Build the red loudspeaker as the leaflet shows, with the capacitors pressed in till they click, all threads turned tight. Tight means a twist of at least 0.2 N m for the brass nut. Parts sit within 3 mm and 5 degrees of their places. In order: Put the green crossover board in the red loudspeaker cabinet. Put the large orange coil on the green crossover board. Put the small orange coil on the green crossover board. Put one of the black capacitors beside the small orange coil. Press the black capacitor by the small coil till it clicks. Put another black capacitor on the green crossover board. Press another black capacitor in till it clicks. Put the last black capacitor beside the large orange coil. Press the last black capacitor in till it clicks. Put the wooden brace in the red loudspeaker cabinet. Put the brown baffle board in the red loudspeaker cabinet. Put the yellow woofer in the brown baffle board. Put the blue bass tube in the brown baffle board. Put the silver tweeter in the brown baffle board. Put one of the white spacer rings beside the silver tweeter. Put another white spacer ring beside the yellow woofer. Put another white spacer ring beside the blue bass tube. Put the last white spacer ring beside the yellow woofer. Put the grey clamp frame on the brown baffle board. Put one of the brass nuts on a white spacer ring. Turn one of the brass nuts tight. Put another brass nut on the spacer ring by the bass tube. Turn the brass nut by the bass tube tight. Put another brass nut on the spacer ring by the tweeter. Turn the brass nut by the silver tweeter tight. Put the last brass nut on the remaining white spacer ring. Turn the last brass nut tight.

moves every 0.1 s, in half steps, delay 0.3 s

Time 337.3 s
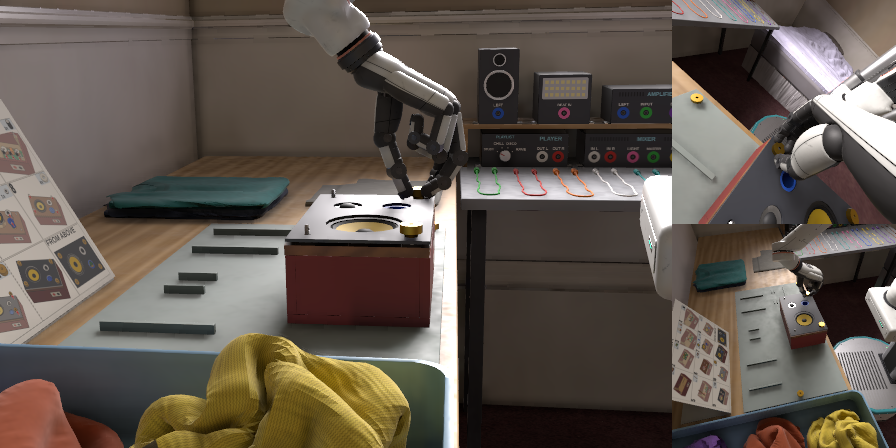C513 R530550538500600500600500506014t517548676i535588679m508580675r485561579l469559572e575427498

R502476501t503493500i499503500m501510502r500498506l500498505
R503466500t503494500m501509502r501495507l501497508
R503476500t502498500m501504501r500498508l501499505
hold
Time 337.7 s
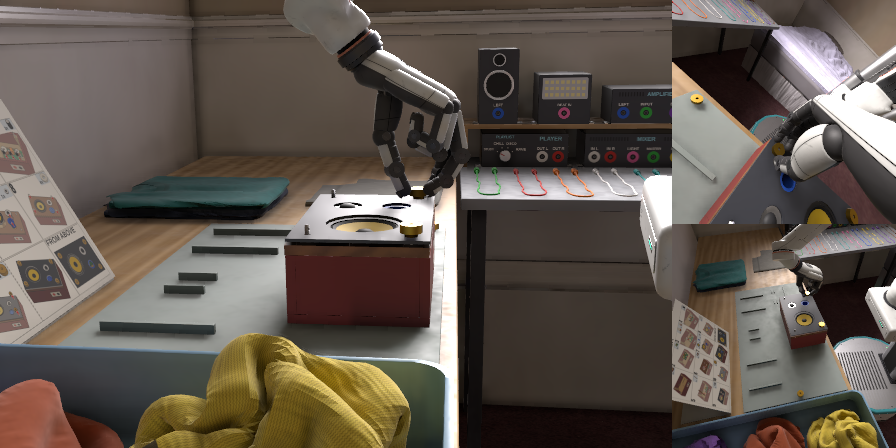C513 R530549539500600500600500506023t518544676i535592678m508586676r486560580l469559573e576426497

Rr500500506l501500502
Rr500500503l500500502
R502496504r500500503l500500502
R506492519500496500500r500500502l500500502
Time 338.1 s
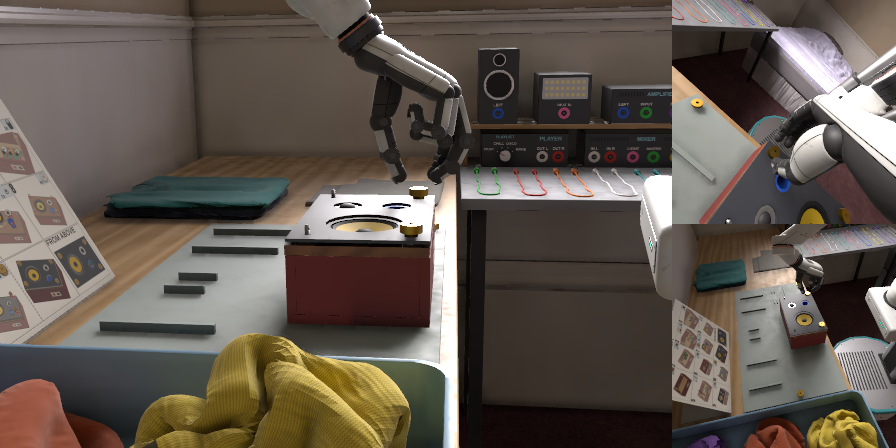C513 R530545539500600500600500506030t521541676i534593678m509592678r486557590l469557580e577425497

R510494540500490500500l501500502
R517504565500484500500
R519518581502480501500l501499502
R519526591502476501500
